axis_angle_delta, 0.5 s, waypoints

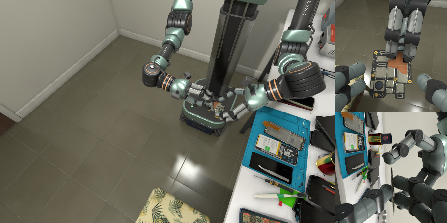R 608 87 989, -5 98 -18, -2 18 98, 0, tips 0 -6 145, 12 10 146, -12 10 146. L 608 134 990, 25 -70 -67, -96 -25 -9, 62, tips 0 41 146, 12 -39 146, -12 -39 147. Camera 982 143 1478, -47 -29 -84, -48 88 -4

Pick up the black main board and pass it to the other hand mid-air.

right position: 0.0 0.0 0.0; thumb: 0.0 0.7 -0.3; index: 0.0 -0.8 -0.4; middle: 0.0 -0.9 -0.4
left position: 0.2 -0.1 0.1; rotation: -0.54 0.51 0.66 0.8; gripper: 4.6; thumb: 0.0 -0.5 0.0; index: 0.0 0.4 0.0; middle: 0.0 0.4 0.0
